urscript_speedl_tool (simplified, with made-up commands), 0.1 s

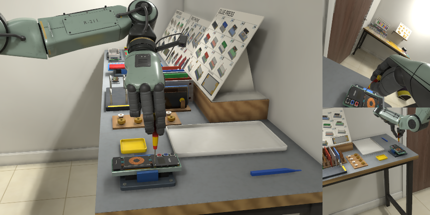R -14 289 659, 6 99 -11, 0 -11 -99, 1, tips 22 45 149, 31 67 150, 8 63 149, -14 50 71. Base. Camera 425, 0 35 94, 100 0 0

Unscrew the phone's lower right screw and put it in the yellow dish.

speedl(in_tool([0.000, 0.000, 0.000, 0.00, 0.00, 0.00]), a=5)
rq_move(255)
set_thumb([0.000, 0.000, 0.000])
set_index([0.000, 0.000, 0.000])
set_middle([0.000, 0.000, 0.000])
set_ring([0.000, 0.000, 0.000])
set_base([0.000, 0.000, 0.00])
